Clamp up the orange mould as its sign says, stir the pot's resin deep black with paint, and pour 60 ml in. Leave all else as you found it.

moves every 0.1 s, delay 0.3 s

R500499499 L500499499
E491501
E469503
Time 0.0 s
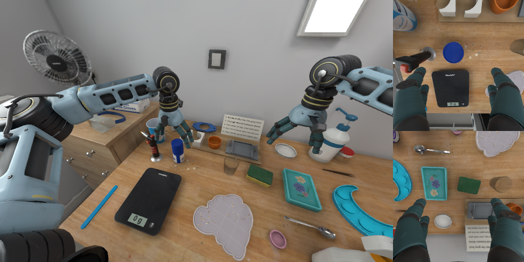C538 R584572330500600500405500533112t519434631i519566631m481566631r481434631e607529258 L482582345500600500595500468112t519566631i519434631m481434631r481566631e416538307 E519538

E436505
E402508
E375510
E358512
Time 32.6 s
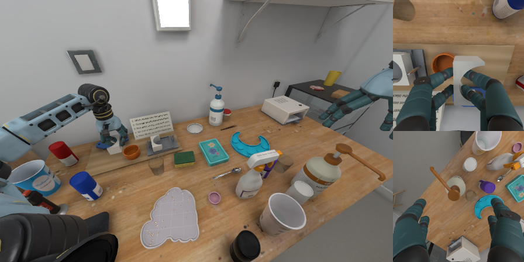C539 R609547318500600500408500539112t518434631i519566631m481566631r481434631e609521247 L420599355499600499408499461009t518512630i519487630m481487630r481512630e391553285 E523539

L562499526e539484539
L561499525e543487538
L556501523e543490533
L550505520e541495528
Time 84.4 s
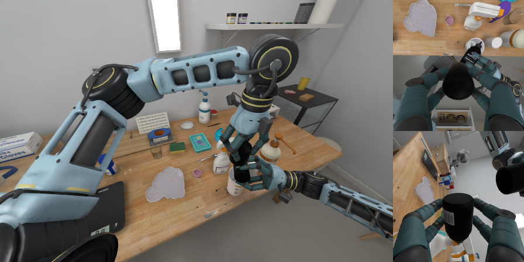C539 R544597316402500522504401516046t518469631i519531631m481531631r481469631e621566238 L535564311500600500592500538032t519524630i519476631m481475630r481525631e461526317 E523539

R492498494541500490500 Li504537481m504538481r504462481
R492499495540500491500 Li504537481m504538481r504462481
R492499495540500491500 Li504537481m504538481r504462481
R492500495540500491500 Li504537481m504538481r504462481
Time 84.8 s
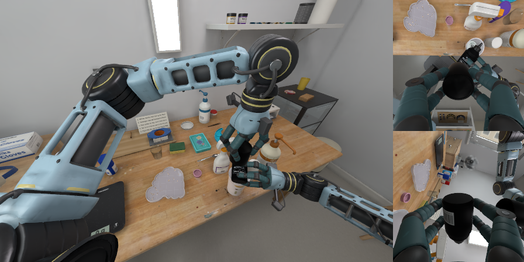C539 R541597314402500522492406466046t518468631i519531631m481531631r481469631e622569235 L535564311500600500592500538032t518524630i519476630m481475630r481525631e461526317 E523539

R492501495540500491500 Li504537481m504538481r504462481
R492501495539500491500e498509497 Li504537481m504538481r504462481
R492501495539500491500e498508498 Li504537481m504538481r504462481
R492500495539500491500 Li504537481m504538481r504462481
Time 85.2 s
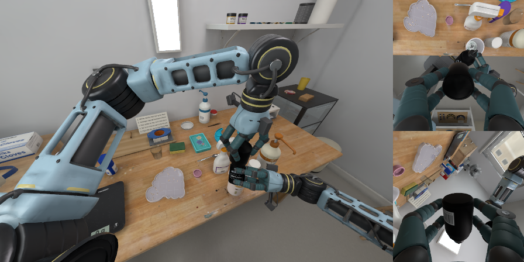C539 R539597312402500522483434427046t518468631i519531631m481531631r481469631e621573233 L535564311500600500592500538032t518524630i519476631m481475630r481525631e461526317 E523539

R493500496536500492500 Li504537481m504538481r504462481
R494500496528500493500 Li504537481m504538481r504462481
R496500497519500495500 Li504537481m504538481r504462480
R497500498510500498500 Li504537481m504538481r504462480
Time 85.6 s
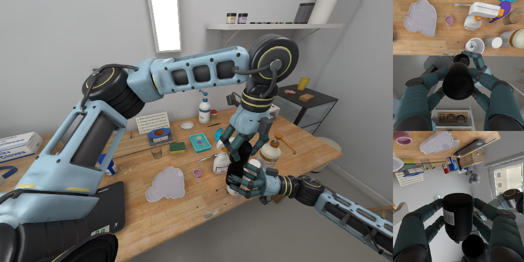C539 R537597311402500522479477405046t518469631i519531631m481531631r481469631e621576232 L535564311500600500592500538032t518524630i519476631m481475630r481525631e461526317 E523539

Li504537481m504538481r504462481
R499499499501500500500 Li504537481m504538481r504462481
Li504537481m504538481r504462480
Li504537481m504538481r504462480
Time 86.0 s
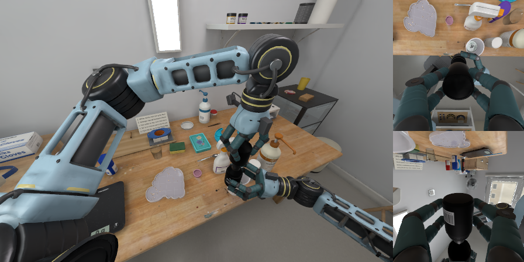C539 R535598310402500522478499402046t518469631i519531631m481531631r481469631e620578231 L535564311500600500592500538032t518524630i519476631m481475630r481525631e461526317 E523539

Li504537481m504538481r504462480
Li504537481m504538481r504462480
Rt500509499i500485497m500486497r500515497 L498501499i504536482m504537482r504463481
Rt500518495i500473491m500473492r500528491 L498505499t499478492i504536482m504537482r504463481
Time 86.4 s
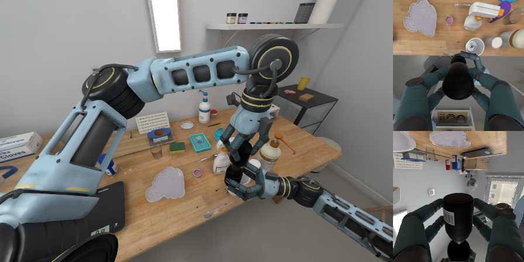C539 R535598310402500522478500402046t518469631i519531631m481531631r481469631e620579231 L535564311500600500592500538032t518524630i519476631m481475630r481525631e461526317 E523539

Rt500525492i500463485m500463486r500537485 L499511499i504535482m504536482r504464481
L499518499i504535483m504536483r504464482
Rm500464485 L499524499i504535483m504536483r504464482
Ri500463485 L499527499i504535483m504536483r504464482
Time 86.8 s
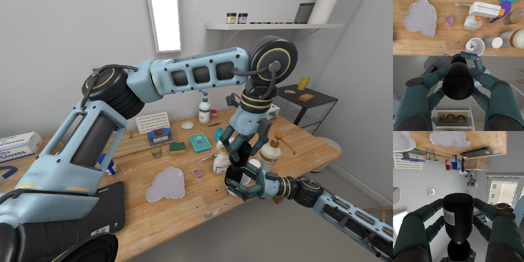C539 R535598310402500522478500402044t518470631i519530631m481531631r481470631e620579231 L535565311500600501592500538032t518524630i519476631m481475630r481525631e460526317 E523539

Rt500522494 L499526500t499478493i504535483m504536483r504464482
L499522499i504535483m504536483r504464482
L498517499i504535483m504536483r504465482e499505502
L498513499i504534483m504535483r504465482e499503501
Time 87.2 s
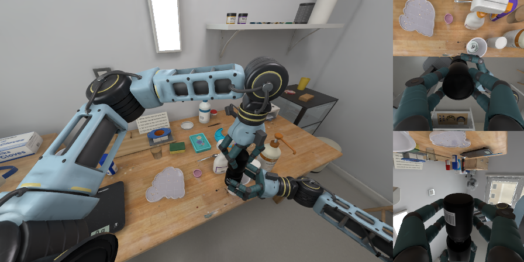C539 R535598310402500522478499402042t518471630i519530631m481530631r481471630e620579231 L535573310500600500592500538032t518524630i519476631m481475630r481525631e460530318 E523539

L499510499i504534483m504535483r504465482
L499509500i504534483m504535483r504464482
L499509500i504534483m504535483r504464482
L499510500i504534483m504535483r504465482
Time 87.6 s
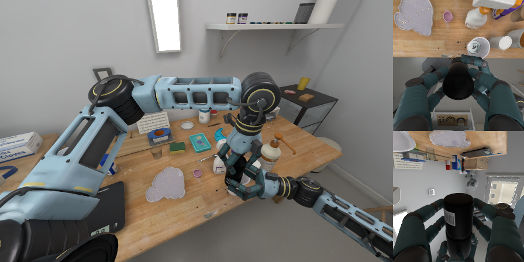C539 R535598310402500522478499402042t518471630i519530631m481530631r481471630e620579231 L535579310500600500592500538032t518524630i519476630m481475630r481525631e459532319 E523539

L498511499i504534483m504535483r504465482
L498511499i504534483m504535483r504465482
Rt500523493i500464486 Li504534484m504535484r503464483
Lt500477491r500465484
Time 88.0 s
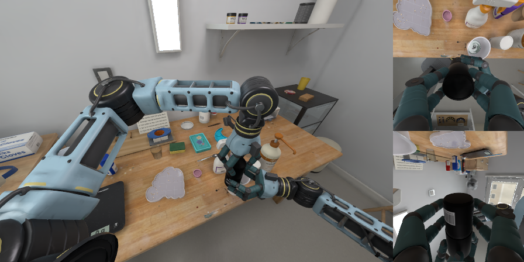C539 R535598310402500522478499402042t519471630i519530631m481530631r481471630e620579231 L535581311501600500592499538032t518524630i519476630m481475630r481525630e459533319 E523539

L498506499
L498502499
L498497499
L498494499
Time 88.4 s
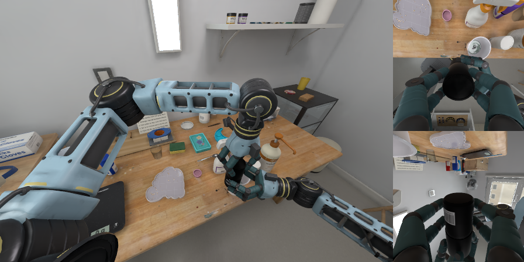C539 R535599310402501522478499402042t519471630i519530631m481530631r481471630e620579231 L535582311501600500592499538032t519524630i519476630m481475630r481525630e459533319 E523539

L499493499
L499494500
hold
hold
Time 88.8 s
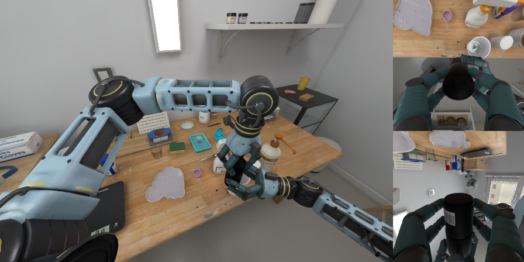C539 R535598310402500522478500402042t519471630i519530631m481530631r481471630e620579231 L535580310501600500593499538032t519524630i519476630m481475630r481525630e459533319 E523539

hold
Rt500514496i500477493m500477493r500522493
Rt500502499i500496499m500496499r500504499
Rt500498500i500502500m500502500r500498500
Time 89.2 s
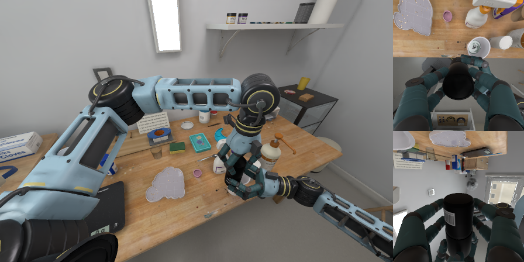C539 R535597310402500522478500402042t519471630i519530631m481530631r481471630e620578231 L535579310500600500593500538032t519524630i519476630m481475630r481525630e459532319 E523539

Rt500497500i500504500m500504500r500497500
Rt500493500i500507500m500507500r500493500
Rt500490500i500510500m500510500r500490500
Rt500490500i500508500m500508500r500490500
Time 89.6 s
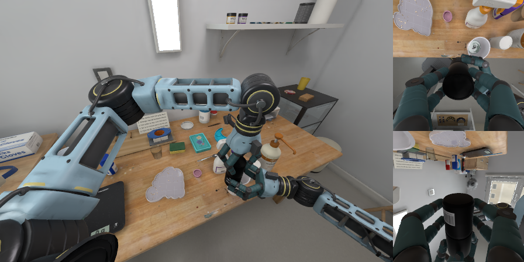C539 R535597310402500522478500402048t519468630i519532631m481532631r481468631e620578231 L535579311500600500593500538032t519524630i519476631m481475630r481525630e459532319 E523539

Rt500495501i500504500m500504500r500495500
Rt500499501
hold
R502500499t500501500
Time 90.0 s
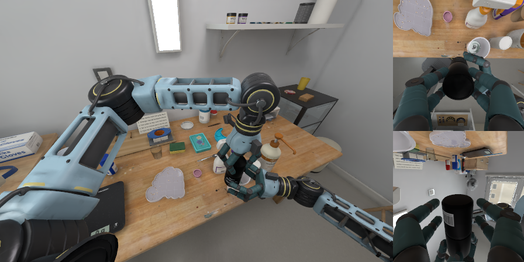C539 R536597310402500522478500402066t519458630i519541631m481541631r481459631e620579231 L535579311500600500592500538032t519524630i519476631m481475630r481525630e459532319 E523539

R510500497
R523500494
R539499490
R547499488 L498500499500499500500
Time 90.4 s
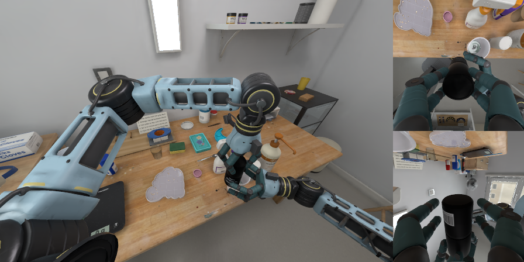C539 R536597310402500522478499402066t519458631i519541631m481541631r481458631e620579231 L535579311500600500592500538032t519524630i519476631m481475630r481525630e459532319 E523539

R542499489 L496503499500495500500
R530500492 L493509499500488500500
R515500496 L488519499500480500500
R505500498 L484527499500473500500
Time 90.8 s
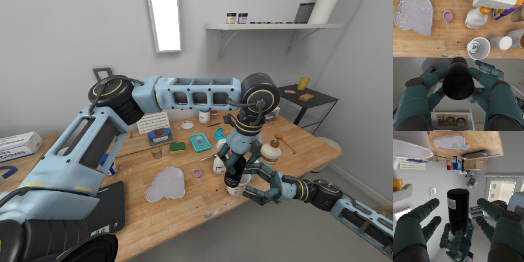C539 R549597307402500522478500402066t519459631i519541631m481541631r481458631e623576225 L535579311500600500592500539032t519524630i519476631m481475630r481525630e459532319 E523539

L482532499500469500500
L481534498500467500500
L481535498500467500500
L481535498500467500500
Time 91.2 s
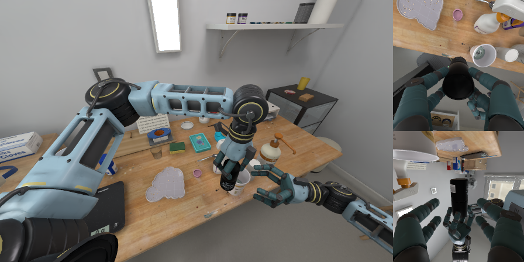C539 R555597306402500522478500402066t519459631i519541631m481541631r481458631e624575222 L531586311500600501580500560032t519524630i519476631m481475630r481525630e456534320 E523539

L482535499499466500500
L482535499499467500500e487509501
L483537499500469500500e490510501
L485540498500474500500
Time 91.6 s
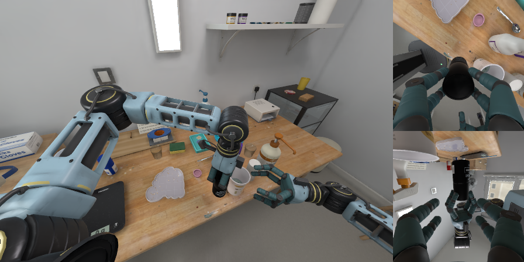C539 R555598306402500522478500402066t519459631i519541631m481541631r481458631e624575222 L525599310500600501551500586032t519524630i519476631m481475630r481525630e450538321 E523539

L490544498500484500500
L495543499500492500500
L498537499
L499527499
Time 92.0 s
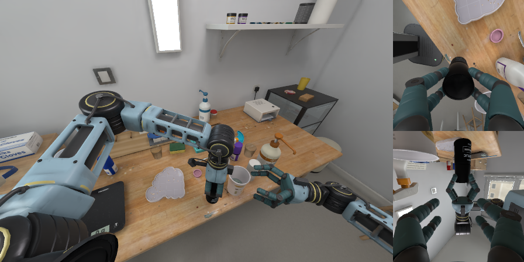C539 R555598306402500522478500402066t519459631i519541631m481541631r481458631e624575222 L520612310500600500517500598032t519524630i519476631m481475630r481525630e446542322 E523539

L499517499
R499499499 L499509499
hold
hold
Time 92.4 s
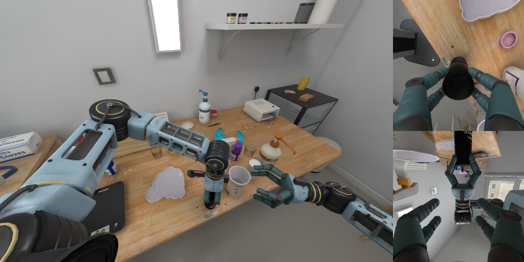C539 R555598306402500522478499402066t519459631i519541631m481541631r481458631e624575222 L519625310499600500513500599032t519524630i519476631m481475630r481525630e447548322 E523539

hold
Lt500486496i500522492m500522493r500478493
Lt500498499i500504499m500504499r500496499
Lt500502500i500498500m500498500r500502500
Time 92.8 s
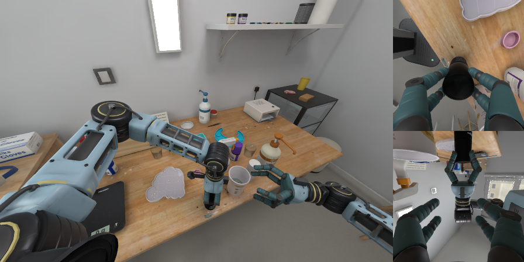C539 R555598306402500522478500402066t519459631i519541631m481541631r481458631e624575222 L519626310500600500513500599032t519524630i519476631m481475630r481525630e447549323 E523539

Lt500503500i500496500m500496500r500503500
Lt500507500i500492500m500493500r500506500
Lt499508500i500491500m500492500r500507500
Li500493500m500494500r500507500
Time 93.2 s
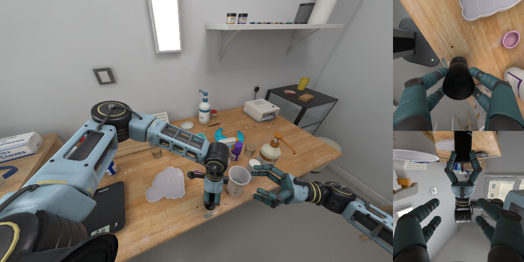C539 R555598306402500522478500402066t519459631i519541631m481541631r481458631e624575222 L519626310500600500513500599036t519526630i519474631m481473630r481528631e447549322 E523539

Lt499503501i500497501m500497501r500503501
L499497499
L499493499
L500485499r500499500
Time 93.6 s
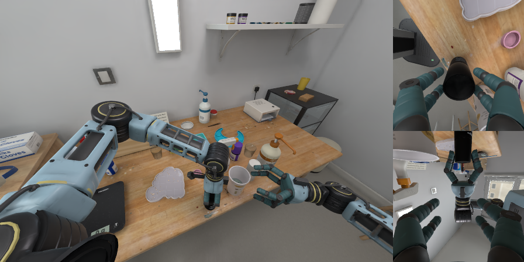C539 R555598306402500522478500402066t519459631i519541631m481541631r481458631e624575222 L519627310500600500513500599052t519534630i519466631m481466630r481534631e447549322 E523539

L500475500
L500469500
L499471499
L499480499
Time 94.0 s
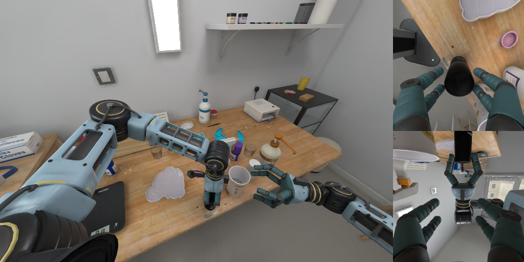C539 R555598306402500522478500402066t519459631i519541631m481541631r481458631e624575222 L519624310500600500513500599052t518534631i519466632m481466631r481534631e447549322 E523539

L499489499
hold
hold
hold
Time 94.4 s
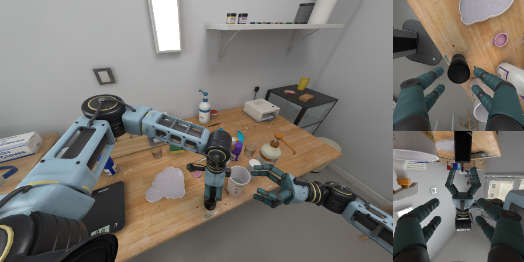C539 R555598306402500522478500402066t519459631i519541631m481541631r481458631e624575222 L519615310500600500513500599052t518534631i519466632m481466631r481534631e445545322 E523539

Li500499500m500499500r500501500
Lt500507501i500493501m500493501r500508501
Lt500518502i500482502m500482502r500519502
Lt500526501i500473501m500473501r500527501
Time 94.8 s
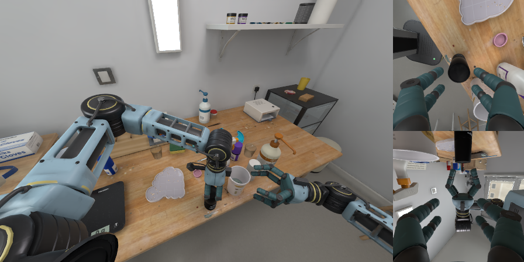C539 R555598306402500522478500402066t519459631i519541631m481541631r481458631e624575222 L519614310500600500513500599052t518534631i519466632m481466631r481534631e445544322 E523539

Lt500525499i500474499m500474499r500526499
hold
hold
Lr500503499
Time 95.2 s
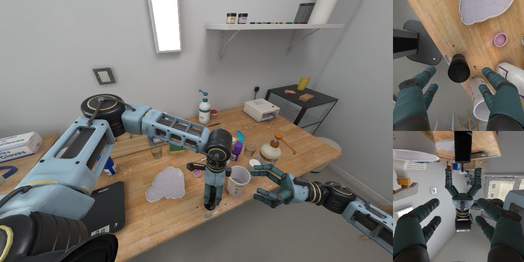C539 R555598306402500522478500402066t519459631i519541631m481541631r481458631e624575222 L519614310500600500513500599092t518555633i519447634m481446634r481554633e445544322 E523539

Li500499499m500499499
L499496499t500490499i500509499m500509499r500491499
L499487500t500488500i500512500m500512500r500488500
L499478500i500511499
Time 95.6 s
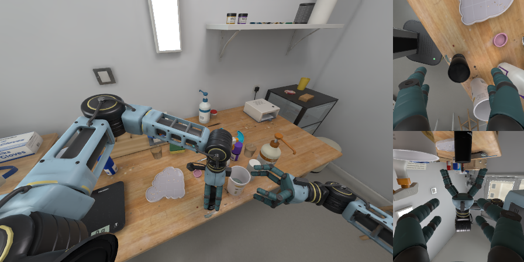C539 R555598306402500522478500402066t519459631i519541631m481541631r481458631e624575222 L519614310500600500513500599112t518566631i519434632m481434632r481566631e445544322 E523539

L499472499t500489499i500510499m500511499r500489499
L499475499t500489499i500510499m500510499r500489499
L499483499t500489496i500511495m500511497r500489497
Lt500487487i500512489m500512489r500488489
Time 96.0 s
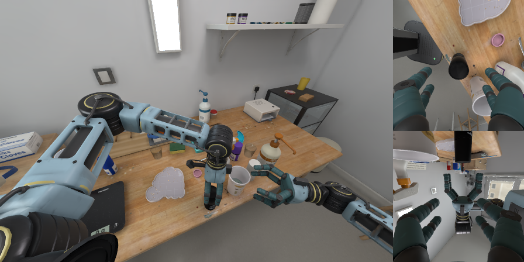C539 R555598306402500522478500402066t519459631i519541631m481541631r481458631e624575222 L519609310500600500513500599093t518555632i519446631m481445632r481555632e445543322 E523539

Lt500483482i500517483m500516484r500483482
Lt500486485i500515485m500515484r500485484
Lt500490489i500512488m500512487r500488487
Lt500492494i500509492m500509491r500491492
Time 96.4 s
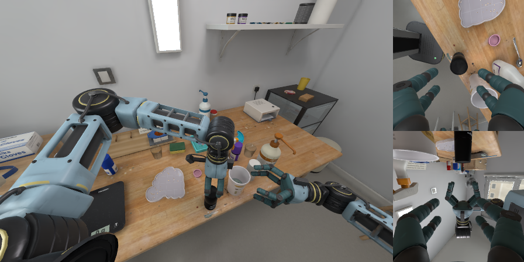C539 R555598306402500522478500402066t519459631i519541631m481541631r481458631e624575222 L519604310500600500513500599063t518538624i519459625m481459626r481541626e444540321 E523539

Lt500499499i500504498m500505497r500496498
Lt500497499i500505498m500505498r500495498
Lt500498499i500502498r500498498 B499497504
Li500501498m500502498r500499498 B497488515
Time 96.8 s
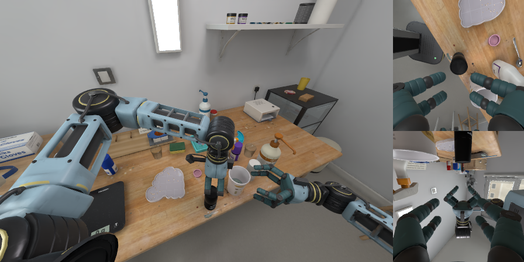C539 R555598306402500522478500402066t519459631i519541631m481541631r481458631e624575222 L519604310500600500513500599034t518524610i519474611m481474611r481525611e444540321 E523539

Li500502498m500502498r500498498 B493476529
Lt500499500i500502500m500501499r500499500 B490463543
B488453555
B487445565
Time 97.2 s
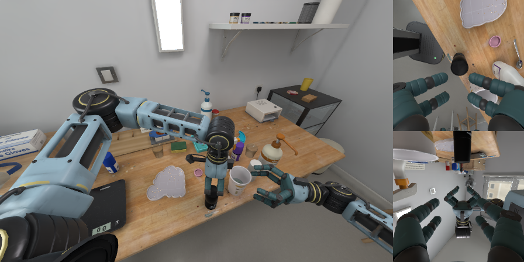C539 R555598306402500522478499402066t519459631i519541631m481541631r481458631e624575221 L519604310500600500513500599029t518522609i519477609m481478609r481523609e445540322 E523539

B486440571
B486438575
B486438575
B487440572
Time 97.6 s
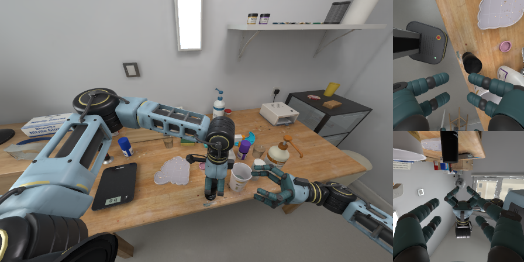C539 R555597306402500522478500402066t519459631i519541631m481541631r481458631e622575221 L519604310500600500513500599027t518521609i519479609m481478609r481522609e445540325 E523539

B487445565
B489454556
B491464544
B494474531
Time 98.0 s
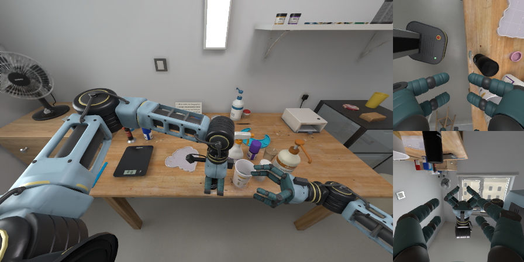C539 R555598306402500522478500402066t519459631i519541631m481541631r481458631e622575222 L519604310500600500513500599026t518521609i519479609m481478609r481522609e444540325 E523539

B496486516
hold
hold
hold
